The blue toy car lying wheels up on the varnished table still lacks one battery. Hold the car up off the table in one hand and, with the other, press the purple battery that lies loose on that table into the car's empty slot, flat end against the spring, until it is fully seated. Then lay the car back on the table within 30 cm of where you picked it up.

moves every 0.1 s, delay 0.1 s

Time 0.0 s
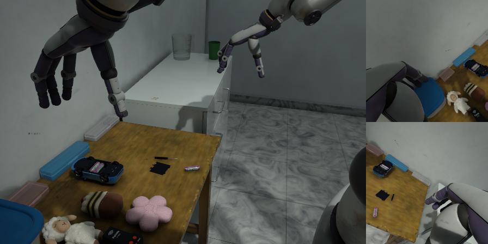C528 R545575470500600499411501545106t516488636i528615637m506616638r482616634 L462551363499600500589501454105t517512636i528385637m506384638r482384634

hold
Rm500498500
Rm500480500r501490502
Rm500458495r504459498
Rm500436476r506431479
Rm500440461r505431459
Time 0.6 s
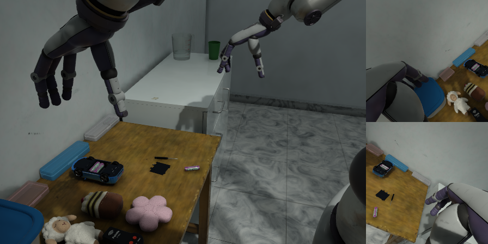C528 R545575470500600499411501545096t516488636i528615637m506586636r485591635 L462551363499600500589501454105t517512636i528385637m505384638r482384634

Rr503457464
Rr501482473
Rr500494486
Ri500499500r500497492 Li500501500r500501500
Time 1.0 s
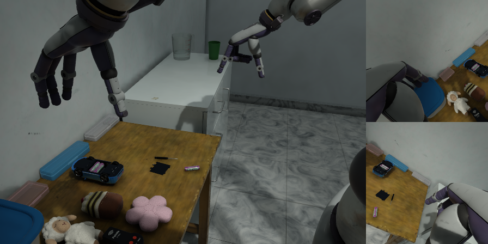C528 R545575470500600499411501545072t517488636i528615637m505537600r489533594 L462551363499600500589501454105t517512636i528385637m505384638r482384634

R497503499500497500500t500506501i499494501 L498504505500502500500t500498501m500501500r500503500
R491508498501492499500t500511501i499488501 L494511512499506500500t500490503i500505502m500504501
R484516496502485498500t500512501i499486501 L488519522498512500500t500497501i500503501m500501500
R478521494504479498500t500512500i499488500 L485527530498516500500t500501500i500501500m500501500
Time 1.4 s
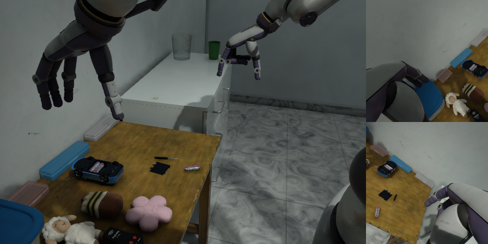C528 R542577470501600500407501538059t517496637i528606639m505536599r489531588 L460554366499600499586500449103t517507637i528388638m506386638r483387634

R475525493505476498500t500511500i499490500 L483532535498518500500t500504499
R475526493505476499500t500512500i499490500 L483532535498517501500
R476527492505476499500t500512500i499489500 L484532535499517502500
R477528491505476500500t500511500i499490500 L485532535499517502500
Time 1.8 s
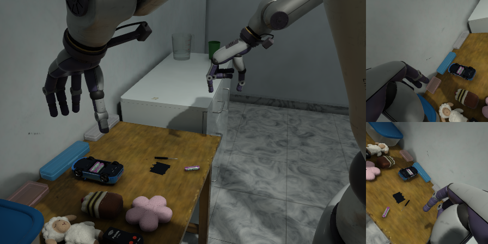C528 R532588467502600508400502503038t517510637i526592639m506536599r489531588 L452567381498600496569498428105t517510636i528388638m506386638r483387634

R478528491505475501500t500510500i499489500 L485532534498517503500
R479528492505475502500t500509500i499488500 L486534535498517503500
R481528491504475503500t500509500i500493500 L487534534499517503500
R482529491503475504500t500499500i500496499m500500499 L487535535499517504500
